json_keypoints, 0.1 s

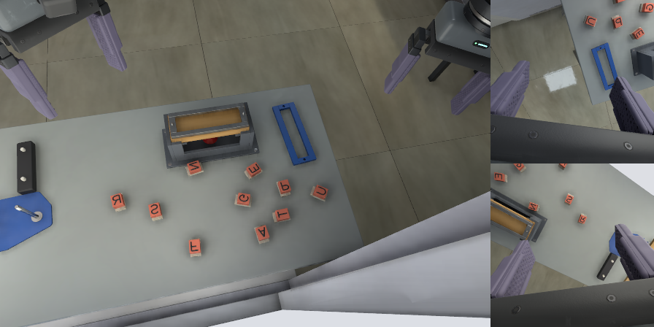R 437 -378 1187, 28 5 -96, 62 -77 14, 94. L 504 87 1129, 11 -13 -99, -49 -87 6, 94. Base. Camera 724 -259 1536, -37 13 -92, 23 97 5
{"right": {"points": [403.9, -383.7, 1302.7, 401.7, -333.8, 1179.5, 472.2, -422.1, 1195.4]}, "left": {"points": [490.7, 103.0, 1246.8, 475.8, 37.7, 1132.0, 531.7, 136.8, 1125.0]}, "base": [0.0, 0.0, 0.000]}

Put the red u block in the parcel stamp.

{"right": {"points": [405.6, -379.9, 1302.0, 403.4, -329.8, 1179.0, 474.0, -418.0, 1194.7]}, "left": {"points": [492.5, 106.9, 1247.9, 477.8, 42.0, 1133.0, 533.7, 141.1, 1126.3]}, "base": [20.2, 30.0, 0.077]}
